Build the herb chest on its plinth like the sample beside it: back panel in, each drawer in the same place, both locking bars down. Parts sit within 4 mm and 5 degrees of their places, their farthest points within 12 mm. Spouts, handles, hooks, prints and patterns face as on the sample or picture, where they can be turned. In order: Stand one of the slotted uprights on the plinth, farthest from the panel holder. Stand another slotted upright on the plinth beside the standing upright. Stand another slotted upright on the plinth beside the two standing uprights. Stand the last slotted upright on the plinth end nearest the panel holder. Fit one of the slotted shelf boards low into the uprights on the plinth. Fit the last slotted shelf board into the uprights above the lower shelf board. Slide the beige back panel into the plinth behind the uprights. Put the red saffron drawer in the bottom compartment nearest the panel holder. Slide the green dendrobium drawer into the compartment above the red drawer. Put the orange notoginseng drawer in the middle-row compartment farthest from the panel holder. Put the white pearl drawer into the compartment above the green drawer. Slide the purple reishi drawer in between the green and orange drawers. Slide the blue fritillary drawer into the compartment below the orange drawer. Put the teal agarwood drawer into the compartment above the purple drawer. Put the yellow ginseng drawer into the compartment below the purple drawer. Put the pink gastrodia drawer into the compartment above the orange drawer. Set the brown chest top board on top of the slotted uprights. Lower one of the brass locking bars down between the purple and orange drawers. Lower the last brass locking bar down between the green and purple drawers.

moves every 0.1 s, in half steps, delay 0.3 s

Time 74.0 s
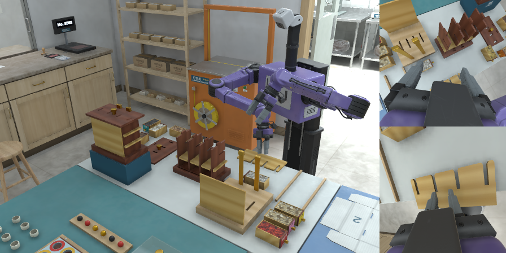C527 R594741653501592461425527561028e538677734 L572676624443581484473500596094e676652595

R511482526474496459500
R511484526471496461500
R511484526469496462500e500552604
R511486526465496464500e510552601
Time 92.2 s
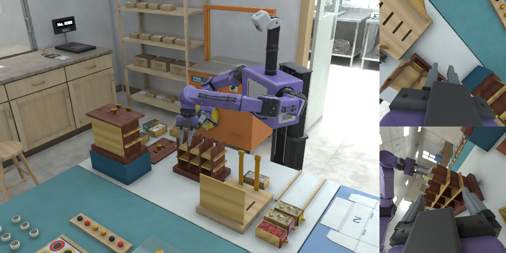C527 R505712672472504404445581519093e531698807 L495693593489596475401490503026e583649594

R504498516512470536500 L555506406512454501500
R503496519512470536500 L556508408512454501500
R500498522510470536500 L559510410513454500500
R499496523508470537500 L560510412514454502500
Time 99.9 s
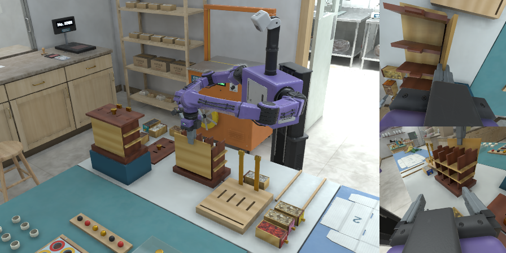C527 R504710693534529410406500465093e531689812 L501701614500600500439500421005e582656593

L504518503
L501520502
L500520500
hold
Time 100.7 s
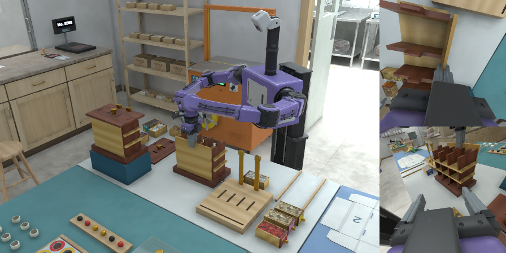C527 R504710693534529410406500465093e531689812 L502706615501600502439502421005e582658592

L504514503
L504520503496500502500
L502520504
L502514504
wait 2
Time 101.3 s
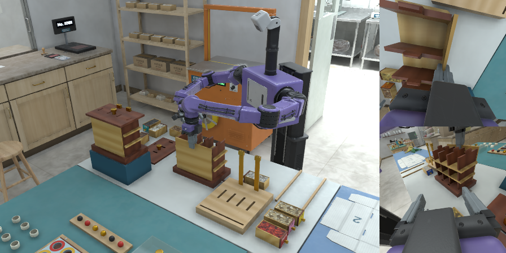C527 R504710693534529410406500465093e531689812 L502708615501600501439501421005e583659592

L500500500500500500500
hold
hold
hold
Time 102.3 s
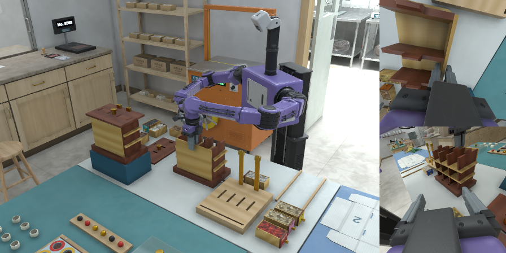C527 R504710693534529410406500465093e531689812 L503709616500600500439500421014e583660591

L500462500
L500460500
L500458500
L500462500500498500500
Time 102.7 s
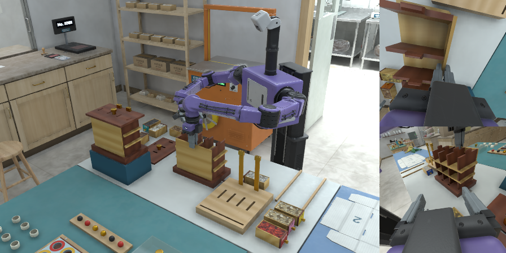C527 R504710693534529410406500465093e531689812 L503706616500600500439500421009e583658592

L502466499500494500540
L507476492500482500540
L513482482500470500540
L523488466500458500500
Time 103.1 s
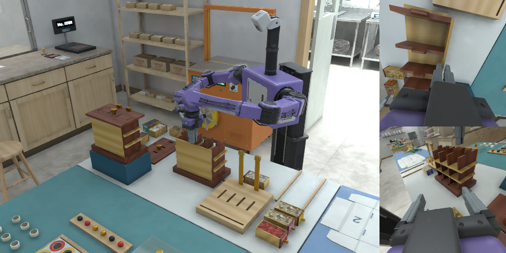C527 R504710693534529410406500465093e531689812 L503699616500600500439500421009e583655593

L531492452500454500500
L538496439500450500500
L545500431500450500500
L548502428500450500500e552516466
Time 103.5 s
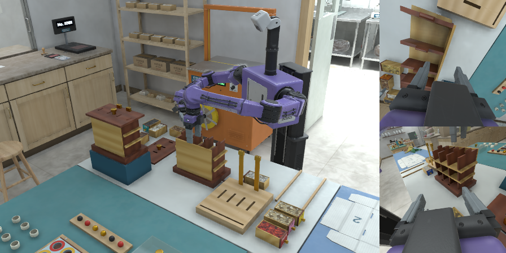C527 R504710693534529410406500465093e531689812 L504696613500600500451500413063e585653592

L551504424499452498500
L550506422499452498500
L552510421499452498500
L550512422500450500500
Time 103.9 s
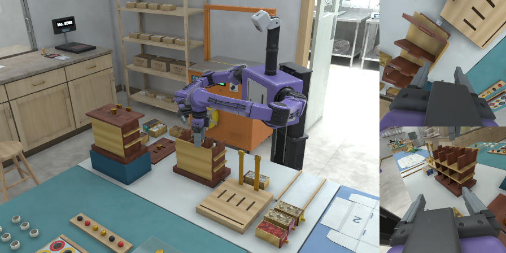C527 R504710693534529410406500465093e531689812 L511695603499600500478500402063e593655586

L552514421500450500500
L550516422500450500500
L552520421500452500500
L552522423500452500500
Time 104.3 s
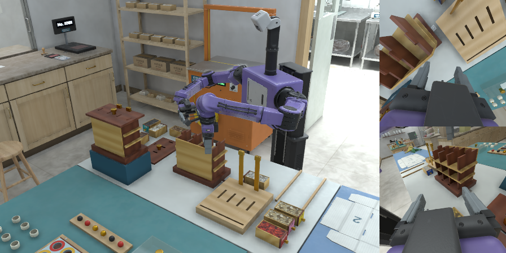C527 R504710693534529410406500465093e531689812 L520697589500600500506500400063e602657581

L552526423499450498500
L555526424499450498500
L555528424499450498500
L555530424500452500500
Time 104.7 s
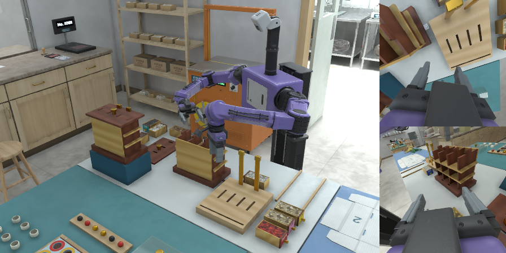C527 R504710693534529410406500465093e531689812 L528700576500600500535500406063e611660578

L555530424500452500500
L555532424500452500500
L556532426500450500500
L556532426500450500500
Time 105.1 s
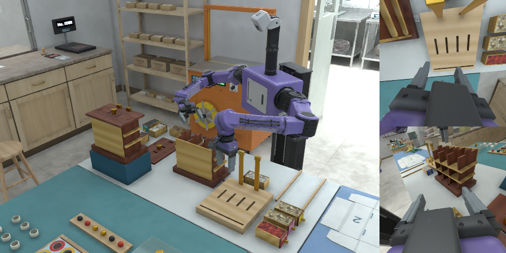C527 R504710693534529410406500465093e531689812 L538705563500600500560500420063e619662577

L556532426500450500500
L556532426499452498500
L557532428499452498500
L553532429499452498500
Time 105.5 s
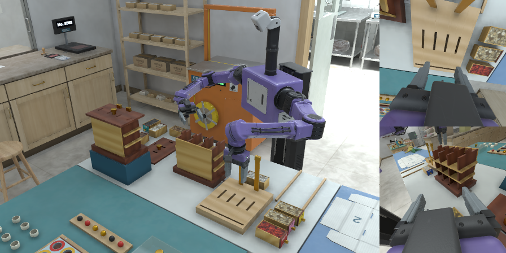C527 R504710693534529410406500465093e531689812 L547710551500600500581500441063e626665576

L553532432498450501500
L552530435498450501500
L553530437498450501500
L549528438500452500500
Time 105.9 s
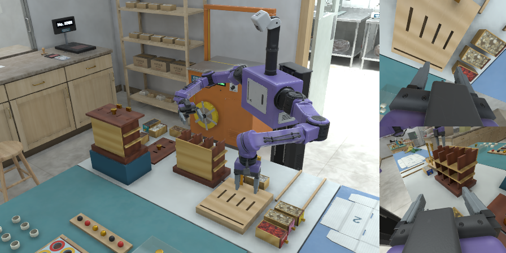C527 R504710693534529410406500465093e531689812 L556715538501600500594500466063e631666576

Re501500502 L548528441500452500500e503514501
L546528445500452500500
L547528446499450498500
L544526450499450498500
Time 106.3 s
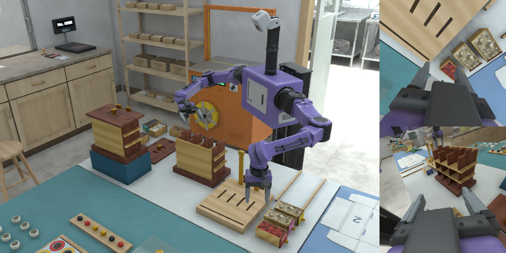C527 R504710693534529410406500465093e531689812 L565721527500600500600500495063e633668576

L542524451500450500500
L541524454498452501500
L540524455498452501500
L540524459499452498500
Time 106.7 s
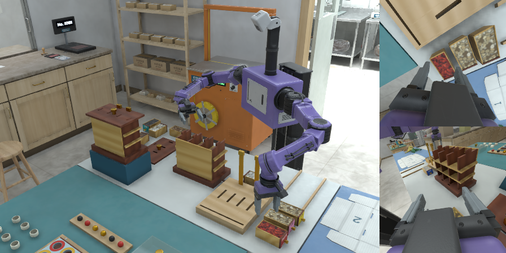C527 R504710693534529410406500465093e531689812 L573726518500600501597499524063e633670576

L538524460500450500500
L537524463500450500500
L535522464500452500500
L528516472499462498500
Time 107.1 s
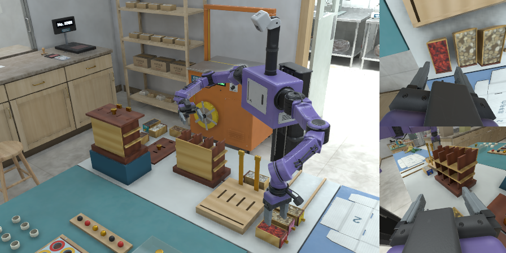C527 R504710693534529410406500465093e531689812 L580730510500600500587500550063e631671576

L521512480499472498500
L512506489497484499500
hold
hold
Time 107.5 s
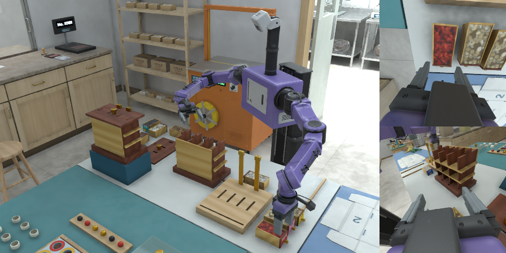C527 R504710693534529410406500465093e531689812 L585733504500600501569499572063e628672576

hold
hold
hold
hold
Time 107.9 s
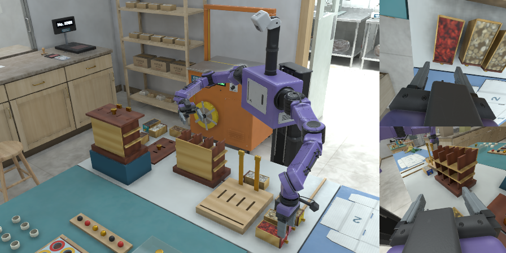C527 R504710693534529410406500465093e531689812 L587734503500600500564500577063e628672576

L498512501
L496526502501498502500
L495546503
L495556503
L496552505
L496540505
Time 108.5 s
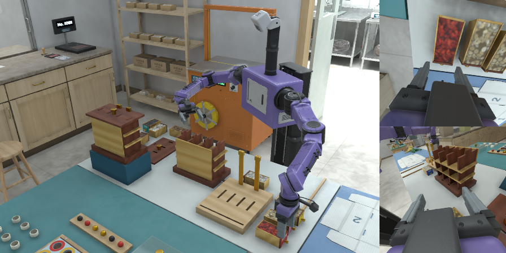C527 R504710693534529410406500465093e531689812 L587736503500600500564500577063e627673576

L497522504
L498510501
hold
L500500500500500500460
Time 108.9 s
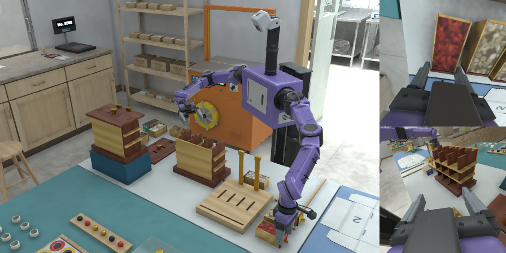C527 R504710693534529410406500465093e531689812 L586745503500600500563500577063e626676576

L500500500500500500460
L500500500500500500490
L500500500500500500490
L500496500500500500490
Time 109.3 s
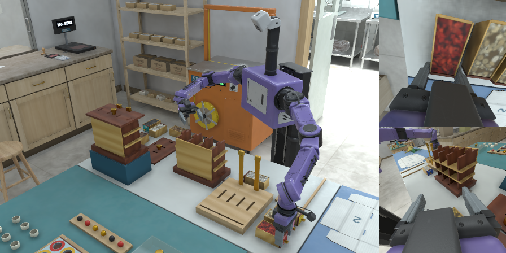C527 R504710693534529410406500465093e531689812 L586746504500600500563500577056e625676576

L500482500
L500466500
L501452502
L501450502
L501462502
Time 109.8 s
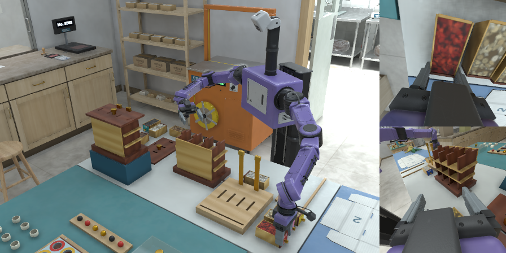C527 R504710692534529410406500465093e531689812 L586745503500600500563500577056e625676576

hold
hold
hold
hold
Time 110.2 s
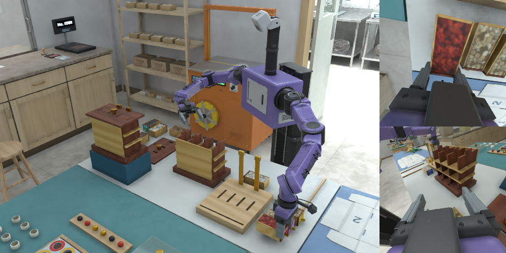C527 R504710693534529410406500465093e531689812 L586737504500600500563500577056e627673576

hold
L499478503500508500500
L497454504500516500500
L492422511501530502500
L487400518501540502500
L479392529502546499500
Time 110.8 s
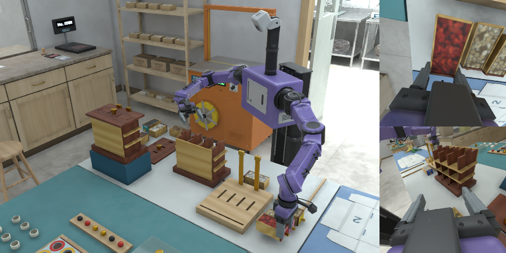C527 R504710693534529410406500465093e531689812 L586737504500600500564500577056e628673576

L471394540502548499500
L462402549502550499500
R500500500 L458410558500550500500
L453418565500550500500
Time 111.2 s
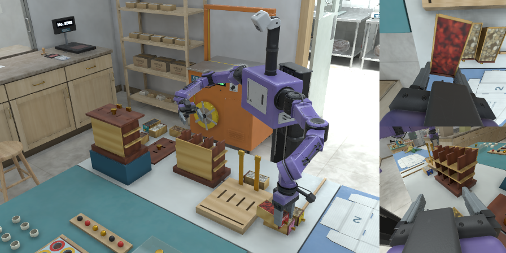C527 R504710693534529410406500465093e531689812 L584722506499600500578500562056e630668576

L447426572500550500500
L445434576502550499500
L446440578502550499500
L451448579502550499500
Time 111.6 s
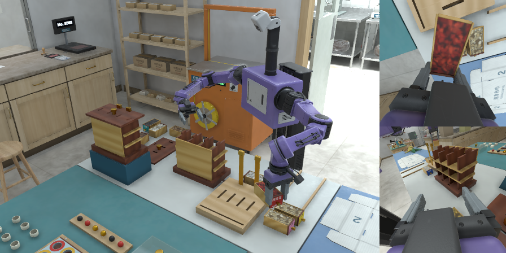C527 R504710693534529410406500465093e531689812 L577706515500600500593500537056e633664576

L458454580503550501500e500496500
L465460579503550501500
L471464578503550501500
L474468576500550500500
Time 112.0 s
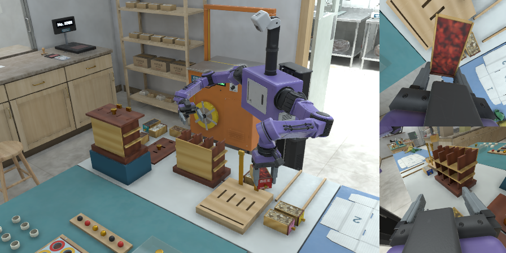C527 R504710693534529410406500465093e531689812 L568696528500600500600500509056e633662577

L479472576500550500500
L482476577500550500500
L486480577502550499500
L488482576502550499500
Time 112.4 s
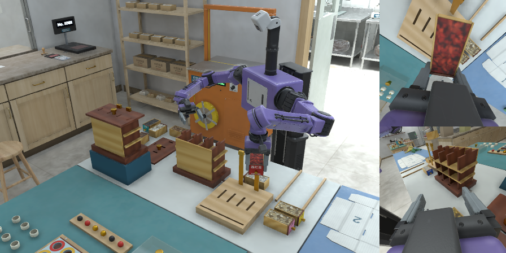C527 R504710692534529410406500465093e531689812 L563689541500600501598500479056e634661577

L492484576502550499500
L494486575503550501500
L497488576503548501500
L497490576502548499500
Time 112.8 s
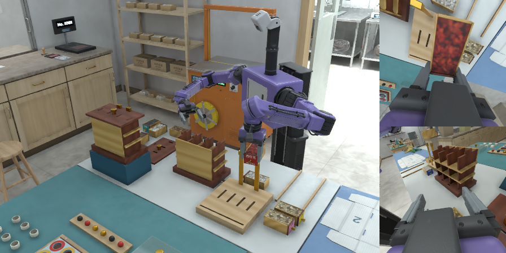C527 R504710693534529410406500465093e531689812 L560686554501600500588499452056e635660577

L499492575502550499500
L499492575500550500500
L500494574500550500500
L502498573500550500500
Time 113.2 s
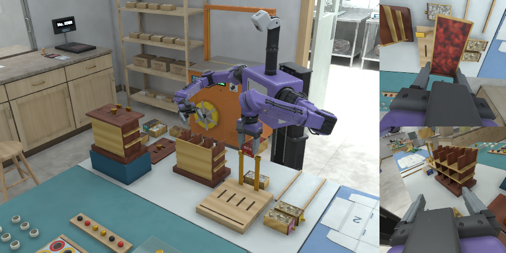C527 R504710693534529410406500465093e531689812 L559684566501600500570500429056e636660577

L501500572502550499500
L501502572502550499500
L501502572502550499500
L501506572500550500500
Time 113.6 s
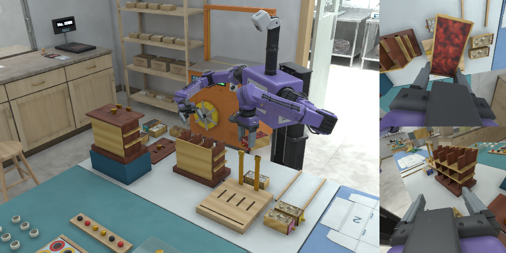C527 R504710693534529410406500465093e531689812 L559683579501600499546499411056e637660577

L503508571500548500500
L502510569502548499500
L502512569502550499500
L502514569502550499500
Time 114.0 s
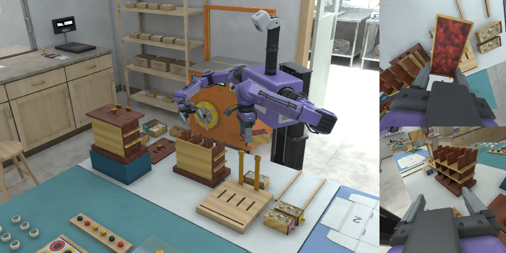C527 R504710693534529410406500465093e531689812 L559684591501600500518499402056e636659577

L504516568500550500500e483504498
L504518568500550500500
L506522567500550500500
L504524568502550499500
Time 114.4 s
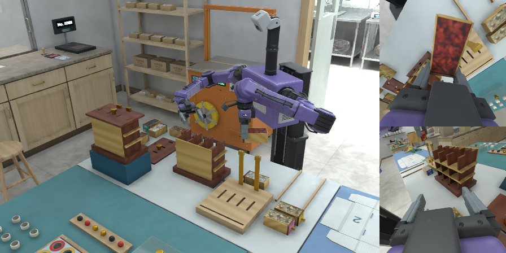C527 R504710693534529410406500465093e531689812 L560686603501600499489499401056e634658577

L503524566502550499500
L505526565502550499500
L505528565500550500500
L505532563500548500500
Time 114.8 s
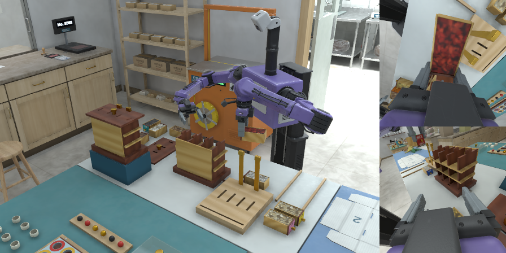C527 R504710693534529410406500465093e531689812 L560689614501600499461499408056e631659577

L505534561500548500500
L504536559500548500500
L502536555500550500500
L500538552500550500500
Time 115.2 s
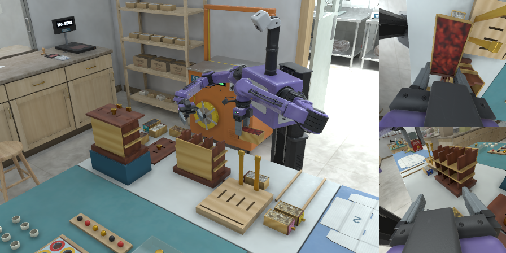C527 R504710693534529410406500465093e531689812 L561694625501600499436499423056e626658577

L498538548502550499500
L496540545502550499500
L494542541500550500500
L493544539500550500500
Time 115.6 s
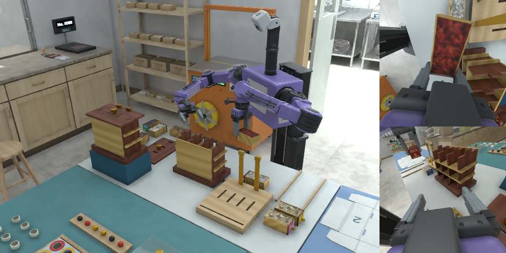C527 R504710693534529410406500465093e531689812 L561700635500600498417499445056e620658577

L492546536500550500500
L490546532500550500500
L488548529500550500500
L489548526500550500500e463518508
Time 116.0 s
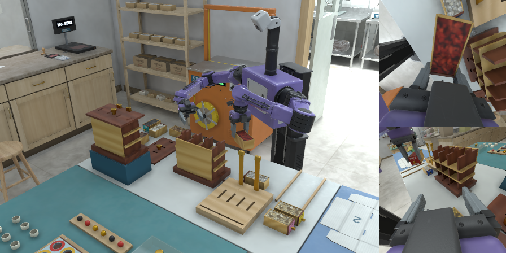C527 R504710693534529410406500465093e531689812 L560708642500600498404500472056e614658578

L487550523500548500500
L486552521501548502500
L484554517501550502500
L483554515500550500500
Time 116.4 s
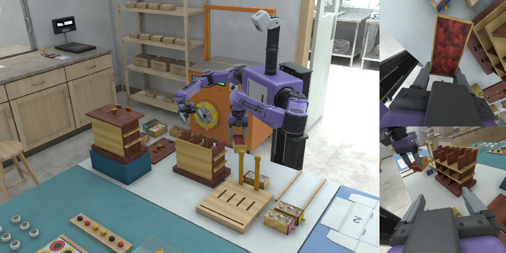C527 R504710693534529410406500465093e531689812 L559716647500600499400500501056e607660579

L481556512498550501500
L480556508498548501500
L479554507499548503500
L482546505500540500500
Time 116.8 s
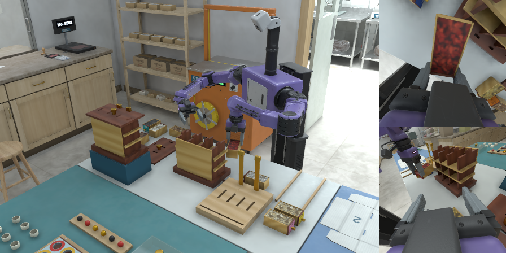C527 R504710693534529410406500465093e531689812 L556725650499600499405500530056e602663581

L488536502500530500500
L494520501500516500500
hold
hold
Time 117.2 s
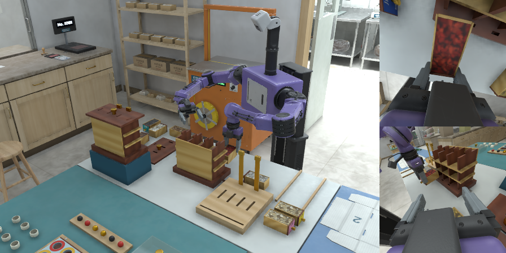C527 R504710693534529410406500465093e531689812 L553735652499600499416500555056e597665582

hold
hold
hold
hold
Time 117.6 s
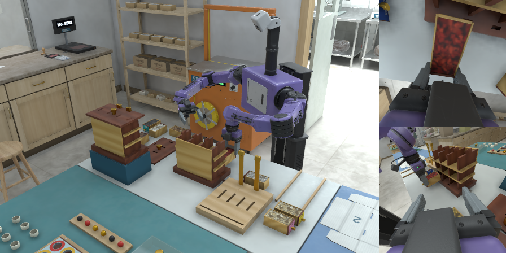C527 R504710693534529410406500465093e531689812 L552737652499600499421500561056e596666583

L494502492499500498500
L488504486498500496500
L484504479
L484502479
L484500479
L485498481
L490498485
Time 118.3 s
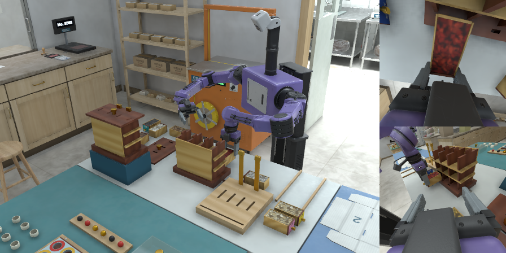C527 R504710693534529410406500465093e531689812 L550738650500600499421501561056e596666583

hold
hold
hold
L494500492
